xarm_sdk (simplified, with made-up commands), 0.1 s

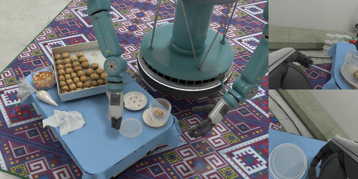R 520 -177 26, 0 0 -100, 98 21 0, 0, tips 18 38 106, 19 53 108, 6 44 69. L 428 90 32, 3 -76 -65, -100 -3 0, 96, tips 15 12 123, 21 -106 124, 4 -106 125. Camera 1102 39 851, -67 -18 -72, -28 96 2
right.set_servo_cartesian([520.2, -177.4, 26.0, 180.0, 0.0, 102.0])
right.set_gripper_position(0)
right.move_thumb(17.5, 37.7, 106.3)
right.move_index(19.0, 53.3, 108.1)
right.move_middle(6.2, 43.7, 68.6)
left.set_servo_cartesian([428.0, 90.0, 32.3, 180.0, -49.2, -88.0])
left.set_gripper_position(850)
left.move_thumb(15.2, 11.9, 123.1)
left.move_index(21.2, -105.6, 124.3)
left.move_middle(4.1, -106.2, 125.3)

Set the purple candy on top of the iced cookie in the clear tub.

right.set_servo_cartesian([519.5, -175.7, 17.0, 180.0, 0.0, 102.0])
right.move_thumb(17.6, 39.6, 105.5)
right.move_index(19.3, 51.5, 107.1)
right.move_middle(6.1, 43.7, 69.0)
left.set_servo_cartesian([428.0, 89.9, 32.2, 180.0, -49.2, -88.0])
